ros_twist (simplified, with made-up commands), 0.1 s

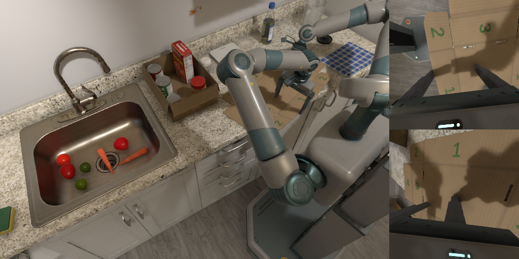R 477 -257 165, -3 52 -86, 7 -85 -52, 0. L 357 -166 180, 7 1 -100, 99 8 7, 128. Base. Camera -27 635 1113, 49 -33 -81, -64 -77 -8

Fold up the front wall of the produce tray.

right_twist: {linear: {x: 0.000, y: 0.000, z: 0.000}, angular: {x: 0.00, y: 0.00, z: 0.00}}
right_gripper: {position: 0.000}
left_twist: {linear: {x: 0.041, y: 0.005, z: 0.095}, angular: {x: 0.00, y: 0.00, z: 0.00}}
left_gripper: {position: 0.128}
cmd_vel: {linear: {x: 0.000, y: 0.000}, angular: {z: 0.00}}
